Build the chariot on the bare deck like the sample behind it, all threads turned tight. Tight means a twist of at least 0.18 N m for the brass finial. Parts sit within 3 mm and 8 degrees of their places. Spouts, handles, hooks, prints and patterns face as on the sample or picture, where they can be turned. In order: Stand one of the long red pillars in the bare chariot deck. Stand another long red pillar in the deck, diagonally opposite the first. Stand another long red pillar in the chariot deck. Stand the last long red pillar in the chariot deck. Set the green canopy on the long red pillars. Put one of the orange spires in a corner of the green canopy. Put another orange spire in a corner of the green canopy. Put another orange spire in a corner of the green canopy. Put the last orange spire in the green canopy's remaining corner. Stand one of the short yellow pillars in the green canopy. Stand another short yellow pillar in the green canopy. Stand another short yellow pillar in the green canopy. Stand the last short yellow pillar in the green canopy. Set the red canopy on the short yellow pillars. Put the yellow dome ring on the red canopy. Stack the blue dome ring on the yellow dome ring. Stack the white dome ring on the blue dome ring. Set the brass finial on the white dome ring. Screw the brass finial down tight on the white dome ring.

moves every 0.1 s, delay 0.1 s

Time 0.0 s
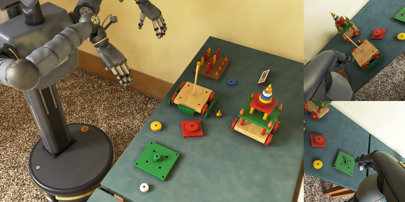C546 R468699478500600500578500438096t515488623i521606624m504606625r487607622l472604602e404656425 L498701556500600500422500562096t515512623i521394624m504394625r487393622l472396602e444667642

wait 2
Li501500500r500511501l500502501
Li502500500m501500500r500542494l502524507
Li502500500m502500500r502563467l506554496
Lr503549448l507560468
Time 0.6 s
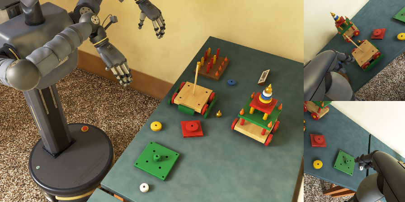C546 R468699478500600500578500438096t515488623i521606624m504606625r487607622l472604602e404656425 L498701556500600500422500562096t515512623i523395624m505394625r487425619l473413608e444667642

Lr502521458l505536455
Ll501510466
Ll500499485
Lr500500498l500499496
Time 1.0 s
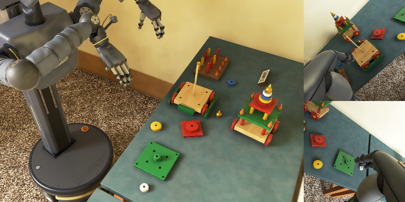C546 R468699478500600500578500438096t515488623i521606624m504606625r487607622l472604602e404656425 L498701556500600500422500562096t515512623i523394624m506394625r490461570l478462564e444667642

Lr500500498l500499497
Ri501500500r500489501l500498501 Lr500500498
Ri502500500m501500500r500458494l502476507 Lr500500498
Rm502500500r502437467l506446496 Ll501500500
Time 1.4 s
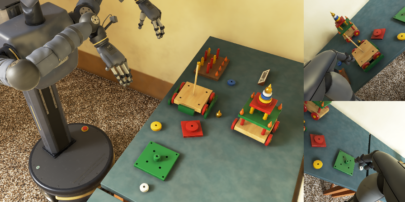C546 R468699478500600500578500438096t515488623i522605624m504606625r487598623l472602604e404656425 L498701556500600500422500562096t515512623i523394624m506394625r490461568l478461560e444667642

Rm502500500r503451448l507440468 Lr500499499
Ri501500500l505464455 Lr500499499
Rl501490466
Rl500501485
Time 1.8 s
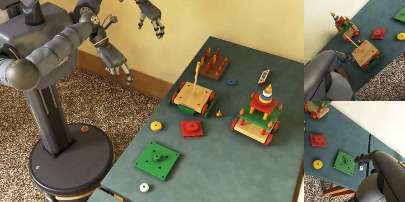C546 R468699478500600500578500438096t515488623i523605624m506606625r490539574l479538576e404656425 L498701556500600500422500562096t515512623i523394624m506394625r490460567l479461560e444667642

Rr500500498l500501496 Lt500499500i500502500m500501500
Rr500501496l500501497 L508503501500502500500t500491501i500512501m500509500
Rr500501496 L520508503499505499500t500488501i500515501m500512500
Rr500500498 L531513505499506499500t500486501i501513500m500512500
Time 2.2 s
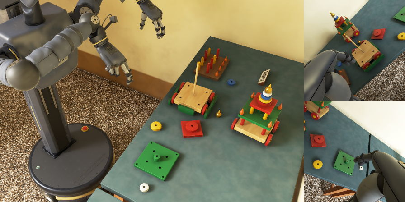C546 R468699477500600500578500438096t515488623i524605624m506606625r490540568l478539560e404656425 L501702556500600500423500564090t515507624i523403625m506400625r490460566l479461560e444667642

Rr500500499 L538517507499507499500t500489500i501512500m500512500
L540519507499507499500t500488500i500512500m500512500
L541519507499507498500t500487500i500512500m500512500
L540520507499507498500t500488500i500512500m500512500
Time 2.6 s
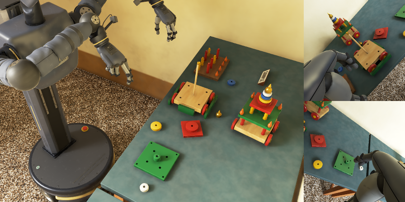C546 R468699478500600500578500438096t515488623i524605624m506606625r490540566l478539559e404656425 L517710559501600498430502572058t515491624i524420625m506416625r490460566l479461560e451672641

L540521507499506498500t500490500i500510500m500512500
L540521507499506499500t500491500i500505500m500510500
L539521507499507499500t500497500i500503500m500505500
L539522506499507498500t500497500m500503500
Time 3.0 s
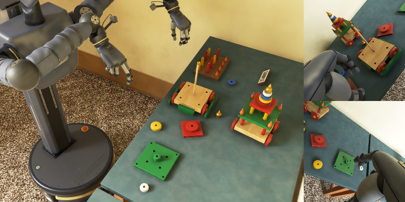C546 R468699478500600500578500438096t515488623i524605624m506606625r490540566l478539559e404656425 L533718562502600496437504577034t515479625i524431625m506429625r490460566l479461560e461678638

L538523506499507498500t500497499i500502499m500502499
L537525507499506499500t501488497i499506498m500507498r500500497l500500498
L537525507499506499500t500497500i500502500m500502500r500500499l500500499
L537526506499507498500t500492499i499503500m500503499r500500498l500500498
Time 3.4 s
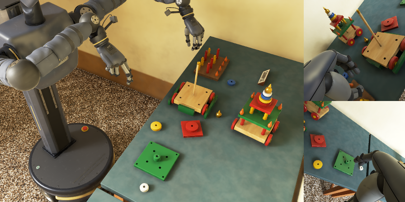C546 R468699478500600500578500438096t515488623i524605624m506606625r490540566l478539559e404656425 L550728564503600494445507583024t515473623i524434624m506433624r490460566l479461559e472687632

L536527506499507498500t499505501i500496501m501496501r500500501l500500501
L535528506499507499500
L534529506499507499500m500497501
L529528505499506499500
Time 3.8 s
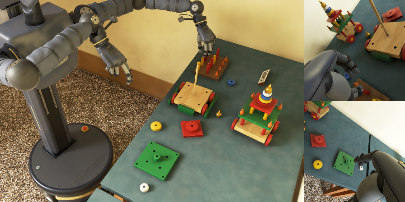C546 R468699478500600500578500438096t515488623i524605624m506606625r490540566l478539559e404656425 L568742567503600491456509589026t515474624i523432625m507432625r490460566l479461559e483698622

L522526504499506499500
L514517503500505498500
L505507501
hold
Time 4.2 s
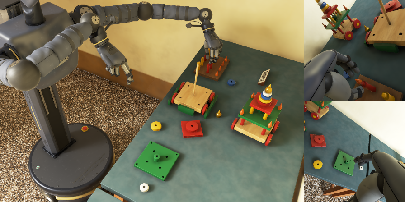C546 R469699477500600500578500438096t515488623i524605624m506606625r490540566l478539559e404656425 L576751568504599490464511593028t515475624i523432625m506432625r490460566l479461559e491706610

hold
hold
hold
L500516500t500496500i500504500m500505500
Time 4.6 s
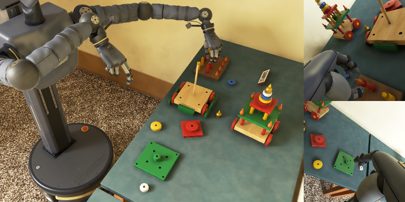C546 R468699478500600500578500438096t515488623i524605624m506606625r490540566l478539559e404656425 L576751568504599490464511593028t515475624i523432625m506432625r490460566l479461559e491706610

L499530501
L499529500t500496500i500504500m500505500
L500519500t500497500i500504500m500505500
L499509500t500497500i500504500m500505500
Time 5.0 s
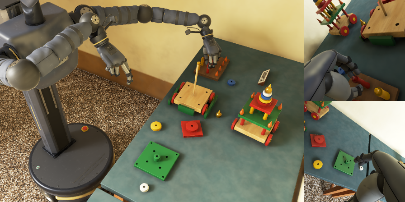C546 R468699478500600500578500438096t515488623i524605624m506606625r490540566l478539559e404656425 L576761569504599490463511592019t515471624i523436625m506437625r490460566l479461559e491709609

Lt500497500i500504500m500505500
Lt500497500i500505500m500504500
Lt500497500i500505500
Lt500497500
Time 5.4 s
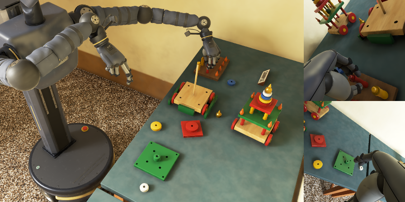C546 R468699478500600500578500438096t515488623i524605624m506606625r490540566l478539559e404656425 L576763569504599490464511592010t515467624i523442625m506443625r490460566l479461559e491710608

L500499500t500499500
L500496500t500497499m500502499
L500493500t501493498i499503499m500504498r500499498l500500498
L500488500t501489497i499505498m500506498r500500497l501500497
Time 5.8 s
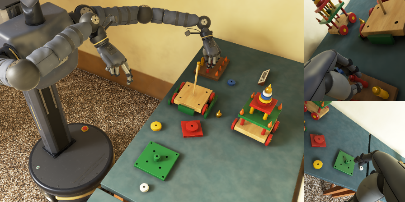C546 R468699478500600500578500438096t515488623i524605624m506606625r490540566l478539559e404656425 L576762569504599490463511592008t515466624i524443626m506444625r490460566l479461559e491710608

L499482500t501490497m500505498r500500497
L497472500500501501500t501490497i499506498m500505498r500500497l501499498
L492464499500502501500m500505498r500500497l501500498
L484458497500502500500r500500497l500500498
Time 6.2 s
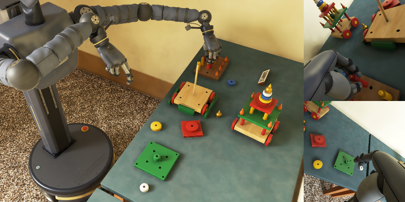C546 R468699478500600500578500438096t515488623i524605624m506606625r490540566l478539559e404656425 L575752568504599490464511593005t515465624i523444625m506445625r490460562l479460556e490707610

L476455497500502500500r500500497l500500498
L469458495500502500500
L464462492499502500500r500499497l500499498
L461467490499502500500
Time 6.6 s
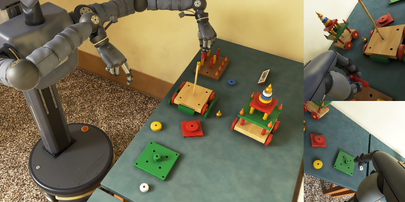C546 R468699478500600500578500438096t515488623i524605624m506606625r490540566l478539559e404656425 L564734567504599490467511594005t515465624i523444625m507445625r490460559l479460553e485699619

L459471488500502501500
L456476484500502501500r500499499l500499499
L456480480499503501500e480483517
L456486475499503501500
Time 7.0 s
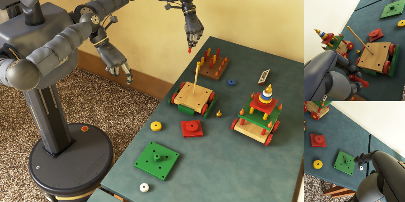C546 R468699478500600500578500438096t515488623i524605624m506606625r490540566l478539559e404656425 L545722561504599490470510595005t515465624i523444625m507445625r490459557l478459552e475689630

L459492470r499499499
L465502464500502500500
L471509459500503500500
L482517456
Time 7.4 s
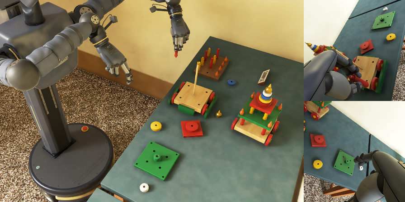C546 R468699478500600500578500438096t515488623i524605624m506606625r490540566l478539559e404656425 L528720547503599490473511596005t515465624i523444625m507445625r490458556l478458551e470685633

L493523455499502501500
L502528457499502501500
L509531459500502500500
L515533462500502499500
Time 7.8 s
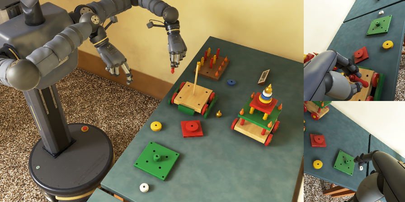C546 R468699478500600500578500438096t515488623i524605624m506606625r490540566l478539559e404656425 L526729530502599489476511596005t515465624i523444625m507445625r490458556l478458551e479694625

L519533465500502499500
L518530472500502500500e517521472
L515525480500502500500
L509514490
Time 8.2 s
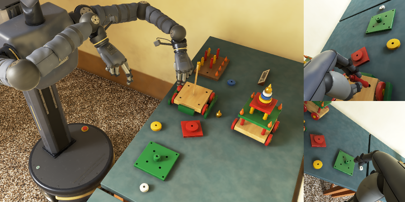C546 R468699477500600500578500438096t515488623i524605624m506606625r490540566l478539559e404656425 L533743515501599490479510597005t515465624i523444625m507445625r490458556l478458551e489706612

L503505498
L500500501
hold
L500501500
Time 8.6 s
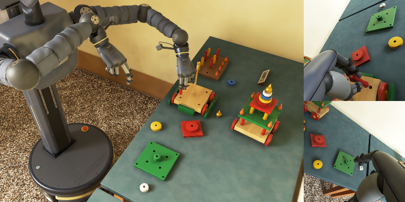C546 R468699478500600500578500438096t515488623i524605624m506606625r490540566l478539559e404656425 L535747512502599490480511597005t515465624i523444625m507445625r490458556l478458551e491709609

L500507500501500499500
L499513500
L499511500
L500506499
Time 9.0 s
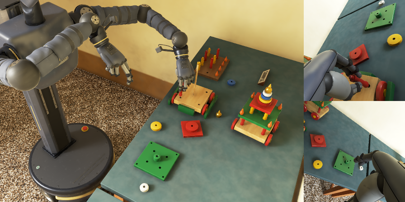C546 R468699478500600500578500438096t515488623i524605624m506606625r490540566l478539559e404656425 L535751512503600490480510597005t515465624i523444625m507445625r490458556l478458551e491709609

L501504499
L501505499
L501506499
L500506500
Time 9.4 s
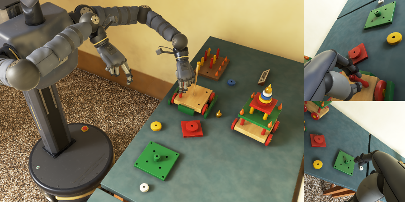C546 R468699477500600500578500438096t515488623i524605624m506606625r490540566l478539559e404656425 L535753512503599490480510597005t515465624i523444625m507445625r490458556l478458551e491710608

L499506501
L499506500501500500500
L500505500
hold
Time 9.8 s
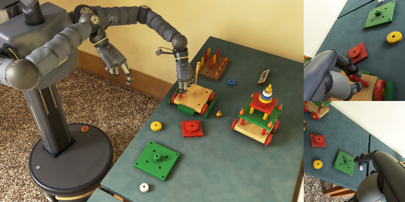C546 R468699478500600500578500438096t515488623i524605624m506606625r490540566l478539559e404656425 L535753512503599490480510597005t515465624i523444625m507445625r490458556l478458551e491710608

L500500500500500500500
hold
hold
hold
L500500500
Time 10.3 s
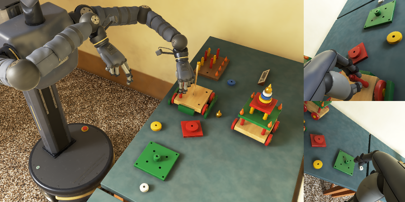C546 R468699478500600500578500438096t515488623i524605624m506606625r490540566l478539559e404656425 L535753512503599490480510597005t515465624i524444625m507445625r490458556l478458551e491710608

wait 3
Lt502490497i499505498r500499500
L500501500t501495499i500502499m500503499
L500503500t500501500i500499500m500499500r500501500
Lt500502500i500498500m500498500r500501500
Lt500503500i500497500m500497500
L500502500t500503500i500496500m500496500
Lt500503500m500496500
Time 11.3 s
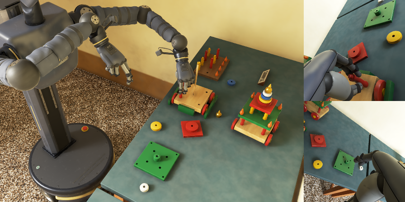C546 R468699478500600500578500438096t515488623i524605624m506606625r490540566l478539559e404656425 L535754512503599490480510597009t515467624i524442625m507443625r490458556l478458551e491711608

Lt500501500i500497500m500495500r500501502l500501501
Li500498500r500501504l501503503
L499495500501500500500l501502505
L499488500502500501500i500499500r500501506
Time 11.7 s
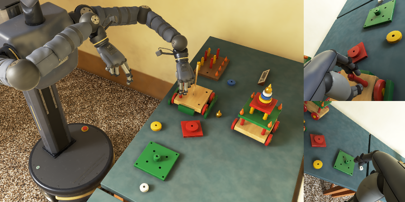C546 R468699478500600500578500438096t515488623i524605624m506606625r490540566l478539559e404656425 L535754512503599490480510597016t515469624i524438625m507438625r490459557l478459552e491711608

L499483500502500501500
L499482500502500501500t500501500r500500504l500500502
L499487500502500501500r500500502
Lr500500502l500500502
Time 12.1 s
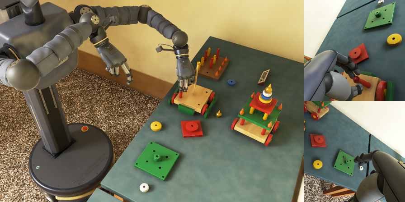C546 R468699478500600500578500438096t515488623i524605624m506606625r490540566l478539559e404656425 L535748512502600493480507598017t515469624i524437625m507436625r490460564l479461557e491709607

hold
Ll501500502
L500500500m499501500
Lt500496500i500505500m499505500
Lm500505500
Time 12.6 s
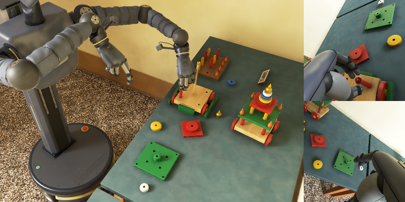C546 R468699478500600500578500438096t515488623i524605624m506606625r490540566l478539559e404656425 L535747512501600494479506598018t515470624i524437625m507437625r490460566l479461559e492709607

Lt500496500i500505500m500505500
Lt500496500i500504500m500503500
Li500502500m500502500
Lt500499500
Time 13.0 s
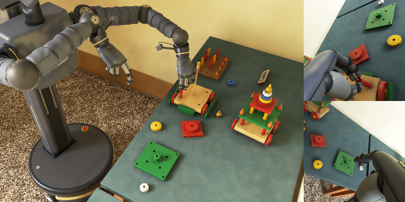C546 R468699478500600500578500438096t515488623i524605624m506606625r490540566l478539559e404656425 L535747512501600494480506598008t515465624i524443625m506443626r490460566l479461560e492709607

Lt500495498i499503499m500504498r500500498l500500498
L500500500t501491497i499505498m500506497r500500497l500500497
Lt501491497i499505498m500506497r500500497
Lt500496499i500502499m500503499r500500497l501500497
Lr500500497
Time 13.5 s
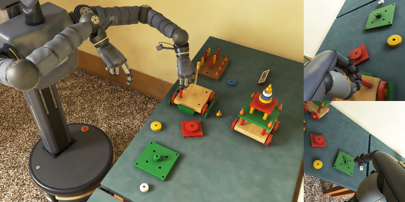C546 R468699478500600500578500438096t515488623i524605624m506606625r490540566l478539559e404656425 L535747512501600494480506598000t516461623i523446624m506446624r490460564l479461558e492709607

Lt500496499r500500497l501499498
L500503500i499502500r500500497l500500498
L500506500t500495498l500500498
L500509501m499503499r500499497l500500498
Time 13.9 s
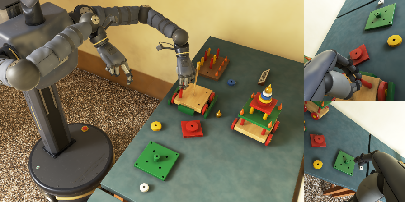C546 R468699478500600500578500438096t515488623i524605624m506606625r490540566l478539559e404656425 L535747512502600494479506598000t516461623i524446624m507446624r490460560l479460554e492709607

L500513501t500493498i499503499l500499498
L500514501t501492498m500503500
L500515501r500499499l500499499
L500516501l500499499
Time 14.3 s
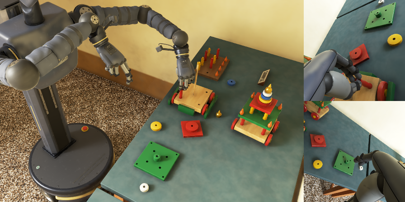C546 R468699478500600500578500438096t515488623i524605624m506606625r490540566l478539559e404656425 L535748512502600493480507598000t515461623i523447625m506447623r490460557l479460552e492710607

Li500503499m500503500r499499499
hold
hold
L500515502t500492497r500498499
L500511502
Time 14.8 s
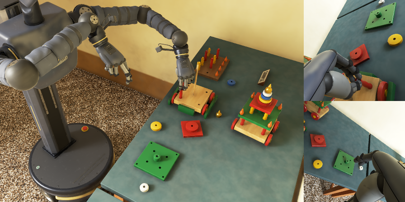C546 R468699478500600500578500438096t515488623i524605624m506606625r490540566l478539559e404656425 L535749512503600493480508598000t516462624i523448624m506447623r490458556l478459551e491710607

L500506501
L500503501
L500502501
hold
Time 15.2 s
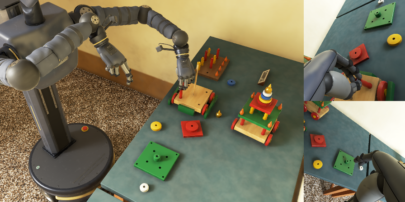C546 R468699477500600500578500438096t515488623i524605624m506606625r490540566l478539559e404656425 L535748512502600494480506598000t516462623i524447625m506448623r490457556l478459551e492710607

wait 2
L499501500t500495499i499501500m500501500r500500501l500500501
L499500500t499502500i500494500m500494501r500500503l500500503
L500499500t499510501i501488501m500487502r500502507l501502507
L500496500t499513501i501487500m500485501r500503508l501502504
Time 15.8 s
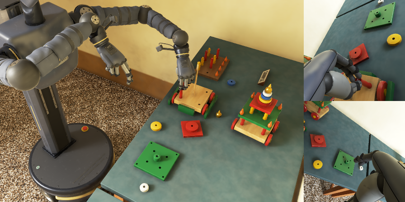C546 R468699478500600500578500438096t515488623i524605624m506606625r490540566l478539559e404656425 L535748512502600494480506598004t516463623i523444625m506445624r490457558l478459553e492709607

L500489500i500490501m500488501l500501502
L498484502i499495500m500495500r500501503l500500502
L491481510501498500500m500499500r500500502
L485480521501496501500
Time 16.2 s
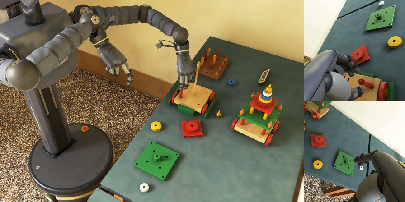C546 R468699477500600500578500438096t515488623i524605624m506606625r490540566l478539559e404656425 L534743513501600495479506598028t515475624i524432626m506431625r490460565l478461558e492708607

L486480534501495501500l501500501
L492483541501495500500
L509490539502495500500l500500501
L527500532502495501500
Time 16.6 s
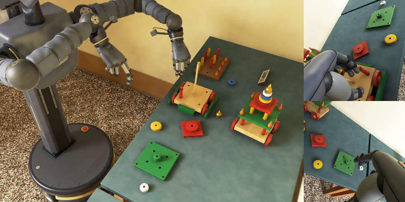C546 R468699478500600500578500438096t515488623i524605624m506606625r490540566l478539559e404656425 L530736526502600496473504596029t515475624i523431625m506431625r490460566l479461559e485700619

L541507520502495501500
L546510511502495501500
L541510504501495501500
L532509500501495500500
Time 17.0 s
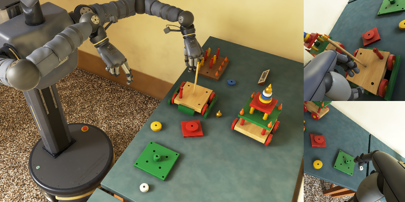C546 R468699477500600500578500438096t515488623i524605624m506606625r490540566l478539559e404656425 L548738536500600499464501593029t515475624i523431625m506431625r490460566l478461559e486701618

L518505499
hold
L500500500
hold
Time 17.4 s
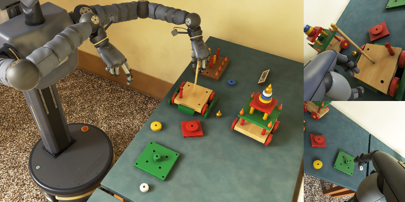C546 R468699477500600500578500438096t515488623i524605624m506606625r490540566l478539559e404656425 L554740536500600500461500592029t515475624i523431625m506431625r490460566l478461559e490704612

B501500501
B506500508
B516500521
L501501500 B528501536
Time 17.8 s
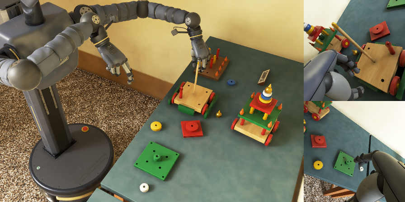C546 R469699478500600500579500438096t515488623i524605624m506606625r490540566l478539559e405656425 L554740537500600500461501592029t515475624i523431625m506431625r490460566l478461559e490704612

L503503501 B539502549
R504502500 B547502559
R503501501 L502501501500499501500 B553503566
B557504571
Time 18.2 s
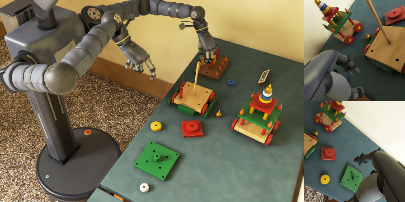C546 R493699484500600500588500452096t515488623i524605624m506606625r490540566l478539559e433656422 L567740556500600500446500584029t515475624i523431625m506431625r490460566l478461559e490704619

L500500501500500500500 B558504573
B556504569
B552503564
B545503555
